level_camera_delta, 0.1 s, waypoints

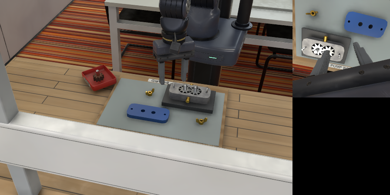R 80 590 834, 2 99 -10, -97 -1 -26, 57. Camera 1544, 0 62 78, 100 0 0

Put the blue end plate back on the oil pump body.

R468502478504450503515
